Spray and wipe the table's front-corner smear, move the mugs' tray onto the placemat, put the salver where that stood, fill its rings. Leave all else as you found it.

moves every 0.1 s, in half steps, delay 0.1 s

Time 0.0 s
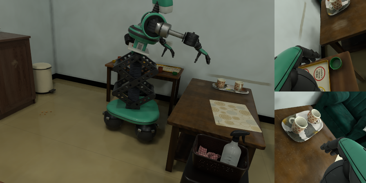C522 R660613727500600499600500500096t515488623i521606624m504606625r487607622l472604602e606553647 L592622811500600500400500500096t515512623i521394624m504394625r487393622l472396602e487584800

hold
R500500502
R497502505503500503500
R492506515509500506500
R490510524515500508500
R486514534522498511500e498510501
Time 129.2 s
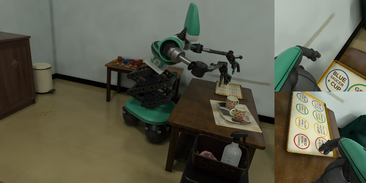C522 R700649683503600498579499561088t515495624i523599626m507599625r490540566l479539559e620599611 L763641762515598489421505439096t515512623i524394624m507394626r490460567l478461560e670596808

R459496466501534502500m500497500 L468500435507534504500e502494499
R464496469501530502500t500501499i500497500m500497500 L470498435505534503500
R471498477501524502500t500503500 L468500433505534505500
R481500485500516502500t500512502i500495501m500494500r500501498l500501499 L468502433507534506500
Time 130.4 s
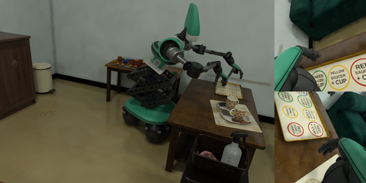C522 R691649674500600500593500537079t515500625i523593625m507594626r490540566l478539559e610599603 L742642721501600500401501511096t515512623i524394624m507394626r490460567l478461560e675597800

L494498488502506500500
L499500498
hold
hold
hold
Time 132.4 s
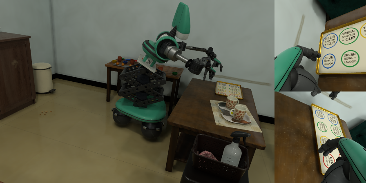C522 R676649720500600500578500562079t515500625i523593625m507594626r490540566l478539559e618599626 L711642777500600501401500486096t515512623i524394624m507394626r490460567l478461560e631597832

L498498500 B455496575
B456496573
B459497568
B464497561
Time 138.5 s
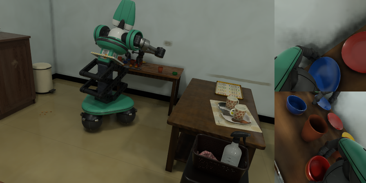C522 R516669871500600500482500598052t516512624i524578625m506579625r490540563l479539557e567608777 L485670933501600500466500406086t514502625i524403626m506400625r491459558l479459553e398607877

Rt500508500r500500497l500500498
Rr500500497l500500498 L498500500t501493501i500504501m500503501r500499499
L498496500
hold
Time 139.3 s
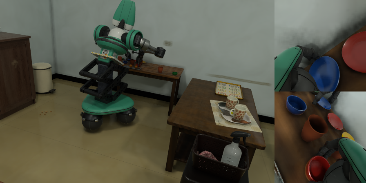C522 R516669871500600500482500598051t516511625i524577625m506578625r490541559l478541553e567608777 L485670933500600500466500406082t515500625i524403626m506403626r490458557l478459552e398607877

hold
R500496500 L500494500
R500478500 L498474500
R498456501500502500500e507478506 L496448499500498500500
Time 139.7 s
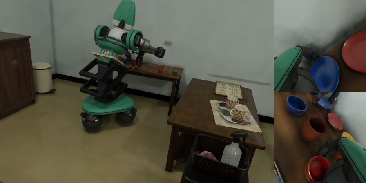C522 R516668871500600500482500598051t516511625i524577625m506578625r490542558l478541553e567608777 L485670933500600500467500406081t515500625i523404625m506404625r490458557l478459552e398607877

R493434504500512500500e505474514 L492418498500492500500
R487422511500520500500e498476524 L484402498498486500500
R476422523500526500500e489480540 L466404496498482500500
R465434537500528500500 L446418494500480500500
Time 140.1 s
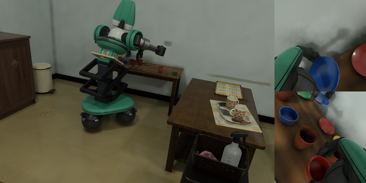C522 R515656873500600500490500600051t516511625i524577625m506578625r490542558l478541553e568603780 L483654933501600500472500404081t515500625i523404625m506404625r490458557l478459552e395601878

R453460551500528500500 L422446490500482500500
R445482559500526500500 L406474488498482500500
R440494564500524498500 L414494490498486500500t499495500i500504501
R442498563500524498500e429496574 L436498493500490500500
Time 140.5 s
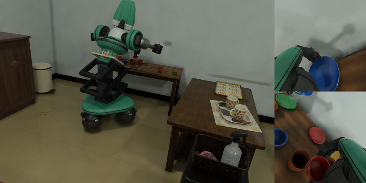C522 R505646883500600500511500599051t516511625i524577625m506578625r490542558l478541553e559602794 L467642931501600500486500401081t515500625i523404625m506404625r490458557l478459552e382596875

R451500552500520500500e439492558 L464500496t499494500i500506501m500501500
R464498539502514500500
R481500520502508500500 L499500498498500501500t501494501i500507501m500502501
hold
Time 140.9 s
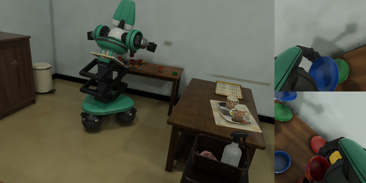C522 R495646895500600500526500597051t516511625i524577625m506578625r490542558l478541553e546601807 L458642930501600501490501400080t514499624i524404625m506405625r490458557l478459552e375594872

hold
R500498498 L500498500
hold
B503497494
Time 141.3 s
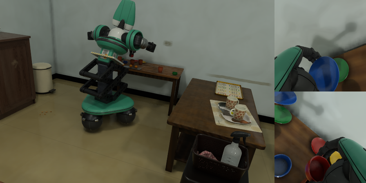C522 R494646895500600500527500596051t516511625i524577625m506578625r490542558l478541553e545601808 L458642930501600500490500400080t514500625i524404625m506406626r490458557l478459552e376594872

B507491482
R504500499500500500500 B512483469
B516477457
Lt502493501i499506501 B519472447
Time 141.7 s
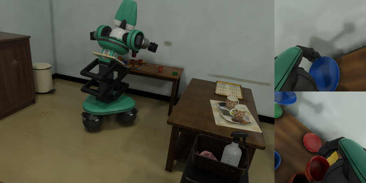C522 R506646893501600500532500595051t516511625i524577625m506578625r490542558l478541553e553601803 L472642929501600499485500401080t514500625i524404625m506406626r490458557l478459552e386594875

B522467438
B524463432
B525461427
B526460425
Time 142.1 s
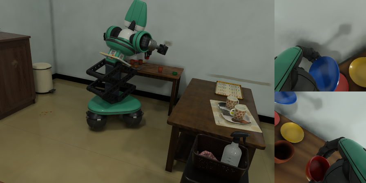C522 R548646878501600500548500588051t516511625i524577625m506578625r490542558l478541553e577601781 L521642920501600499467500406080t515500625i524404625m506406626r490458557l478459552e427594883

B526461425
R498498500 B525462428
B523464433
B521468440
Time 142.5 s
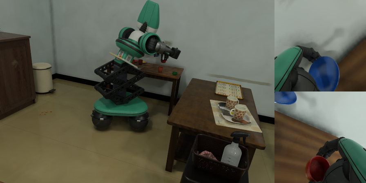C522 R595646849500600500567500574051t516511625i524577625m506578625r490542558l478541553e602601748 L578642896500600499447499415080t516500625i524404625m506406626r490458557l478459552e478594881

B518473449
L498498501500500498500 B515479459
L498498501 B511486471
Lt500494500i499507501 B506492484
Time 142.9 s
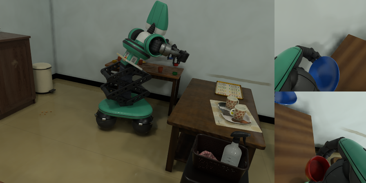C522 R624646823500600500578500563051t516511625i524577625m506578625r490542558l478541553e614601722 L615642872500600500434500425080t516500625i524404625m506406626r490458557l478459552e514594873

B503497494
B503500495
B507500490
B511498484
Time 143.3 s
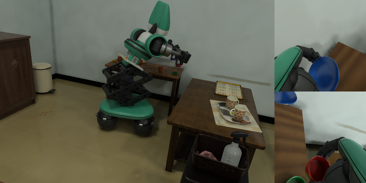C522 R629646817501600500580500560051t516511625i524577625m506578625r490542558l478541553e616601717 L622642867501600500432500427080t515500625i523404625m506406626r490458557l478459552e521594871

B515497479
B518496474
B522496469
B524496464
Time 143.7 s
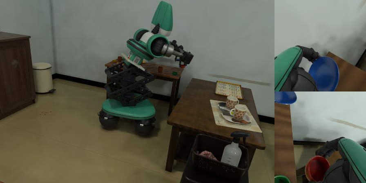C522 R640646810501600500584500555051t516511625i524577625m506578625r490542558l478541553e621601710 L636642860501600499427500432080t515500624i523404625m506406626r490458557l478459552e535594870

B527496460
B529495457
B531494455
B532493453
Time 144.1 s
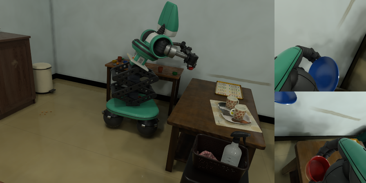C522 R657646796501600500589500546051t516511625i524577625m506578625r490542558l478541553e629601697 L658642846501600499420500439080t515500624i523404625m506406626r490458557l478459552e563594866

Rt499508499i500497500r499501499 B533493451
B533494450
B533494451
B533494452
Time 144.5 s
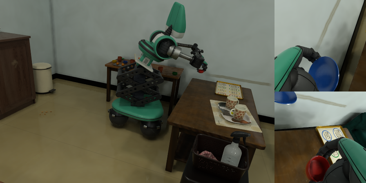C522 R681646771500600500595500531051t515511624i524577625m506578625r490542557l478541553e636601680 L690642820500600499412500453080t515500624i523404625m506406626r490458557l478459552e596594857

B532494453
Lt499493501i500506501 B530494454
B529494457
B527495461
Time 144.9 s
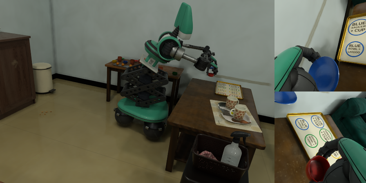C522 R698646745500600500599500517051t515511624i524577625m506578625r490542557l478541553e641601662 L715642793500600499406500467080t515500624i523404625m506406626r490458557l478459552e627594843

B524496465
B520496469
B517497474
Rt501507500m499495499 B514498479
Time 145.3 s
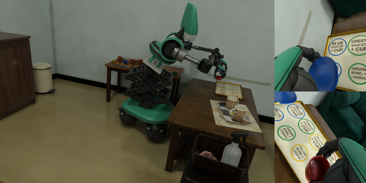C522 R708646727500600500600500507051t515511624i524577625m506578625r490542557l478541553e643601648 L729642772500600499403500476080t514499625i524404625m506406626r490458557l478459552e648594829

Lt502494500 B511498484
B507499490
hold
hold
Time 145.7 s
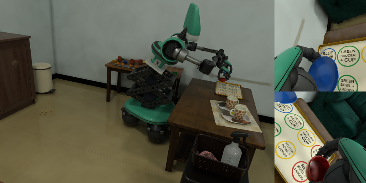C522 R713646715500600500600500501051t515511624i524577625m506578625r490542557l478541553e643601641 L737642759500600499402500482079t515499625i524404625m506406626r490458557l478459552e658594822

hold
hold
hold
L521498507
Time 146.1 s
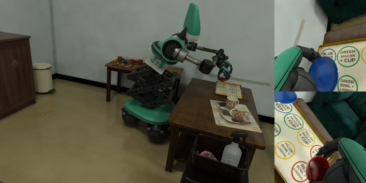C522 R713646715500600500600500501051t515511624i524577625m506578625r490542557l478541553e643601642 L737642759500600499402500482079t515499624i524404626m506406626r490458557l478459552e658594822

L548496515
L571498523
L586500528
L594502530
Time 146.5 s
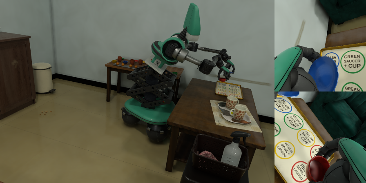C522 R713646715500600500600500501051t515511624i524577625m506578625r490542557l478541553e643601642 L746642762500600499402500482079t515499624i524404626m506406626r490458557l478459552e661595819

L592510530
L580536527
L565560521
L542582514e517520461
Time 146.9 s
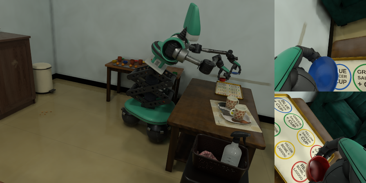C522 R713646715500600500600500501051t515511624i524577625m506578625r490542557l478541553e643601642 L766646768499600499402499482079t515499624i524404626m506406626r490458557l478459552e668597809

L523590507503502497500
L513576505
L508558502
L502532500
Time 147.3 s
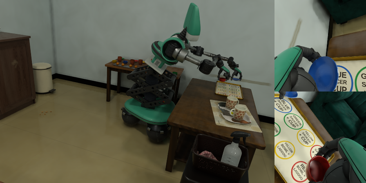C522 R713646715500600500600500501051t515511624i524577625m506578625r490542557l478541553e643601642 L772664770500600499401500483079t515499624i524404626m506406626r490458557l478459552e671602801

L500510500
hold
hold
R507518497
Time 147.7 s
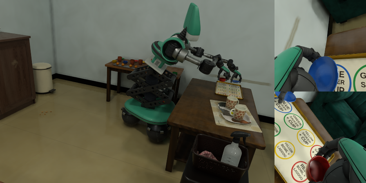C522 R713646715500600500600500501051t515511624i524577625m506578625r490542557l478541553e643601642 L773668770500600500401500483079t515499624i524404626m506406626r490458557l478459552e671604799

R513542497
R520564494
R526578494 L498500500
R522586495502502500500t499508499i500496499m501495499e494528519 L492514498
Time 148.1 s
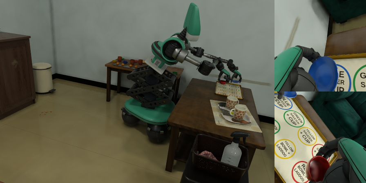C522 R716654714500600500600500501051t515511624i524577625m506578625r490542557l478541553e642605643 L773668770500600500401500483079t515499624i524404626m506406626r490458557l478459552e671604799

R515584495e494526519 L488530497
R509566498 L490538498500498500500
R502546499 L496538499
R500530500 L499530498
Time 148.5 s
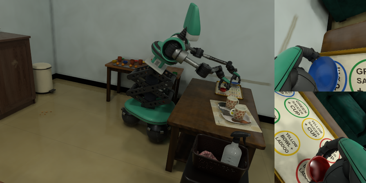C522 R720672713499600500600501500051t515511624i524576625m506578625r490542557l478541553e641611647 L771674769500600500402500482079t515499624i524404626m506406626r490458557l478459552e670606799

R500520500t500506500i499498500m500497499 L499520498t500495501i499505501
Rt500502500i500499500m500499500 L500510500t500498500i500502500
R498502500t500499500i500501500m500501500 Lt500501500i500499500m500499500
Rt500499500i500501500m500501500 Lt500501500m500498500
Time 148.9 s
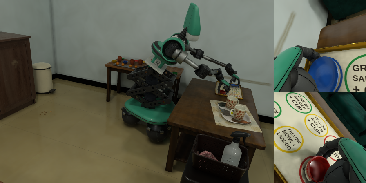C522 R720677713500600500600500500052t514510624i524577625m507578625r490542557l478541553e640613649 L771679769500600500402500482080t515500624i524404626m506406626r490458557l478459552e670608797

Rt500498500i500502500m500502500 Lt500502500i500498500m500497500
Rt500498500i500503500m500502500 Lt500502500i500498500m500497500
Ri500502500m500502500 Lm500497500
Rt500501500i500504500m500503500r500500502l500499502
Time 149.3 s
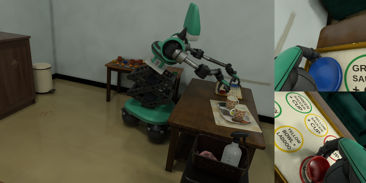C522 R720677713500600500600500500056t514508624i524579625m507580625r490542557l478541553e640613649 L771679769501600500402500482085t515502624i524402625m506404626r490458557l478459552e670608797

Rt500501500i500505500m500504500r500500504l501498503 Lt500502500m500496500
R498498501t501496500i500509500m500508500r500499504l501498503 L500498502t500507500i500496500m500491500r500500502l500501502
R496496501r500500504l501498503 L501496502t500506500i500497500m500491500r500503504
Rr500500502l500500502 Lm500495499r500502506l500501505
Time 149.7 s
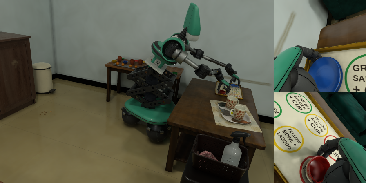C522 R719677713500600500600500500065t515507624i524587625m507587625r490542561l479539556e640613649 L771679769500600500402500482095t515508624i524398625m506397626r490458558l478460553e670608797

Rt500498500r500500502l500500502 L500498498m500501499
Rr500500502 Lm500503500r500500504l501501504
Rl501500502
Lr500500502
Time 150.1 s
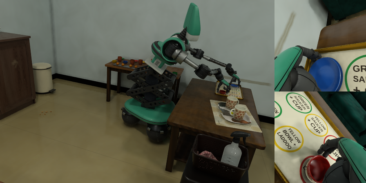C522 R719677713500600500600500500071t515504624i524589625m507589625r490542564l479538558e640613648 L771679769500600500402500482096t515509624i524398625m506396625r490460564l479461558e670608797

Rr500499501l500501501 Ll500500501
R500496500 L498494500t500499500m500501500
R500476500r500499501 L498474500500502500500
R499450498 L496448499500506500500t500496501i500503500m500502500
R496422493500504500500e511468480 L488420499500518500500t500495500i500505500m500504500
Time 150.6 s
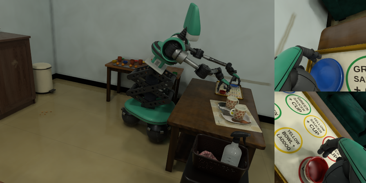C522 R719675713500600500600500500071t515503624i524589625m507589625r490541565l478539559e640612648 L771677769500600500402500483096t515508624i524398625m506397626r490460566l478461559e670607798

R494404488498508500500e512460476 L479406495500530502500t500494500i500505500m500504500
R491398486500508500500e510460476 L459418492500536502500i500504500m500504500
R485404476500508502500e505464470 L439440488500538502500t500497500i500503500m500504500
R476418455500510502500e494472455 L418468483500538500500m500504500e457472570
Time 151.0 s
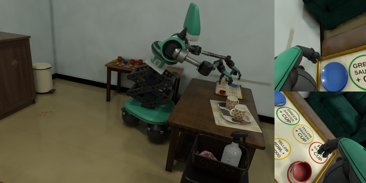C522 R718653710500600500600500495071t515503624i524589625m507589625r490541566l478539559e642605643 L764658768500600500400500506084t515502624i524405626m506402626r490460566l478461559e667601809

R466438435500512500500e482480438 L403488477500536502500t500494501i500502500m500501500
R459462421500510500500e468488427 L394498477500536502500t500499500i500501500m500501500
R453484413500510502500e457496422 L394500477500536502500m500501500
R452496409500508502500e448500422 L392502477500536502500
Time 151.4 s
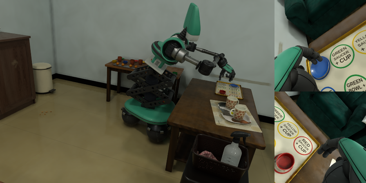C522 R710641696501600501599499487071t515503624i524589625m507589625r490541566l478539559e638600630 L744654763501600501405501532078t515498625i524407626m506405626r490460566l478461559e656595824

R452502407500508502500e442500425 L392502477500536502500
R452502409500508502500e434496429 L392502477500536502500t500501500
R450500408500510502500e431494435 L396500478499536504500
R450500408500510500500e426490438 L414500482499530504500
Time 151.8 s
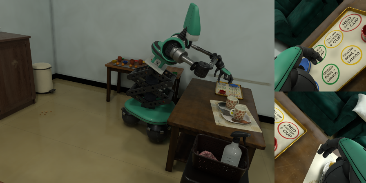C522 R699641676500600500598500481071t515503624i524589625m507589625r490541566l478539559e625600613 L721655759501600501417501556079t515500624i524407626m506406626r490460566l478461559e645588833

R452502409500508500500 L436502485500522502500
R453500409500508502500 L465502492498512501500
R451500411500508502500
R451500411500508502500 L498500500
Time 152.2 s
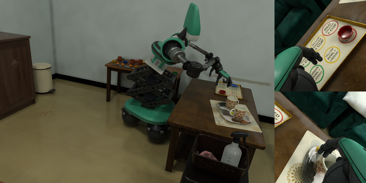C522 R689642656500600501597500474071t515503624i524589625m507589625r490541566l478539559e608598600 L709655756500600500426500567080t515501624i524407626m506406626r490460566l478461559e639584836

R452500409500508502500e411470467
R453500409500508500500e410462473
R453500411500508500500
R451500411500510500500
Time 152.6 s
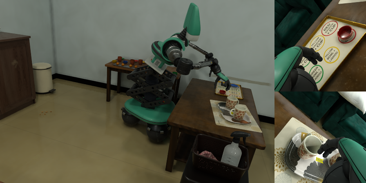C522 R678642636500600501595500468071t515503624i524589625m507589625r490541566l478539559e588591593 L709655756500600499426500567080t515501624i524407626m506406626r490460566l478461559e639584836

R453498413500510500500
R462498427
R472500446500504502500
R484500470
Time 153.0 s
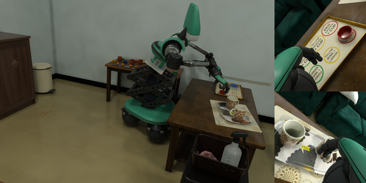C522 R669642619500600501593500463071t515503624i524589625m507589625r490541566l478539559e570584591 L709655756500600499426500567080t515501624i524407626m506406626r490460566l478461559e639584836

hold
hold
hold
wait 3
L500500500502502500500e498508500
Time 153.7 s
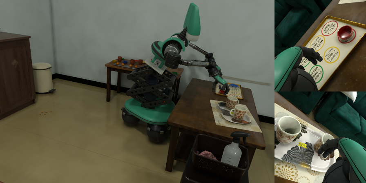C522 R667642616500600500593501462071t515503624i524589625m507589625r490541566l478539559e567582592 L709655756500600499426500567080t515501624i524407626m506406626r490460566l478461559e639584836

Le498514500
L498500500500500500500e496518499
Le494516501
hold
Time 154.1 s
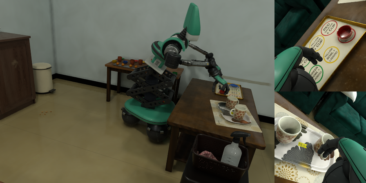C522 R667642616500600501593501462071t515503624i524589625m507589625r490541566l478539559e567582592 L709655756500600500426500567080t515501624i524407626m506406626r490460566l478461559e639587836

L500500498e496518499
Le492530500
Le490536498
Le489540495
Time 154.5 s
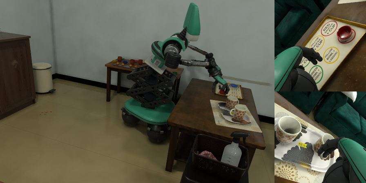C522 R667642616500600501593501462071t515503624i524589625m507589625r490541566l478539559e567582592 L709655756500600500426500567080t515501624i524407626m506406626r490460566l478461559e638591836

L499498498e483554492
L499498498500502500500e481570485
Le478580479
Le476584470
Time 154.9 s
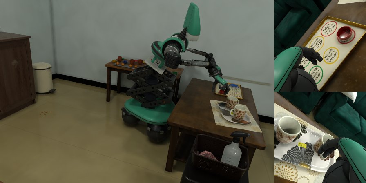C522 R667642616500600500593500462071t515503624i524589625m507589625r490541566l478539559e567582592 L709655756500600499426500567080t515500624i524407626m506406626r490460566l478461559e634602835

L500500498e476584462
Le478582454
Le479578448
Le486558456
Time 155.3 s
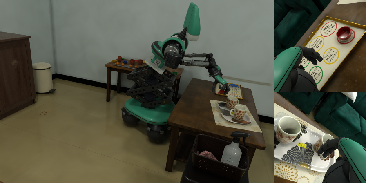C522 R667642616500600500593500462071t515503624i524589625m507589625r490541566l478539559e567582592 L709655756500600499426500567079t515500624i524407626m506406626r490460566l478461559e629621827

hold
hold
L498498500
hold
